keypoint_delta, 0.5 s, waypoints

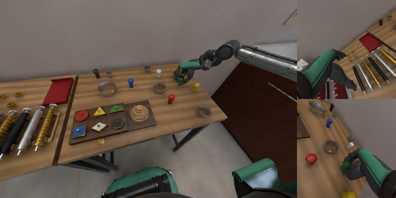R 190 333 401, 0 100 0, -71 0 70, 12, tips 15 34 123, 23 62 125, 6 62 125, -9 41 57, -21 40 52. L -543 168 107, 0 100 0, 26 0 -96, 96, tips 15 12 123, 21 -106 124, 4 -106 125, -13 -107 122, -28 -104 102. Base. Camera 396, 4 77 63, 100 -6 0

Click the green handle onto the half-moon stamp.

R393471443492500508509500491t500508498i499495499m500495498r499503498l500502499 L500500500 B500500500
